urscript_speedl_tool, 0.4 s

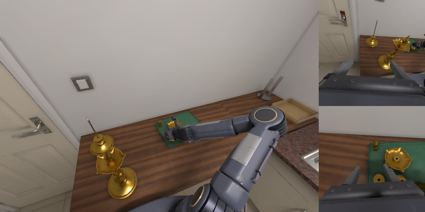R 57 672 502, -36 73 58, 85 0 52, 68. L -366 429 16, -5 59 80, 98 -11 14, 110. Base. Head -19 41. Camera 1597, 0 66 75, 100 0 0

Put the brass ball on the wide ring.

speedl(in_tool([-0.064, 0.192, -0.034, -0.25, -0.01, 0.26]), a=5) # right
rq_move(96) # right
speedl(in_tool([0.000, 0.000, 0.000, 0.00, 0.00, 0.00]), a=5) # left
rq_move(0) # left
set_base([0.000, 0.000, 0.000])
set_head([0.00, 0.00])
